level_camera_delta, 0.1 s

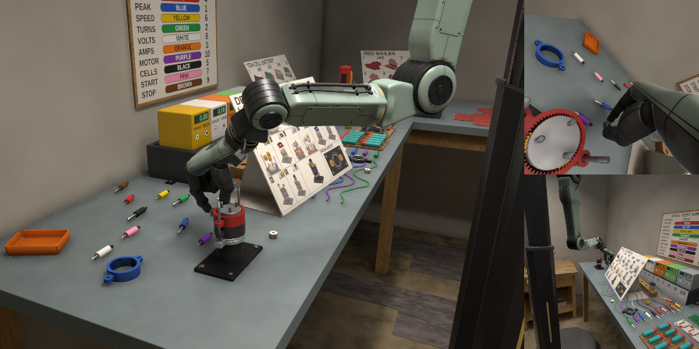R -94 379 861, 8 98 19, -91 0 41, 2, tips 19 42 149, 21 73 151, 8 53 82, -14 49 73. Base. Camera 443, 0 34 94, 100 -1 0

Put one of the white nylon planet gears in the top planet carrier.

R489466470500500500498t500506498i501494498m500500501r500500500 B500500500
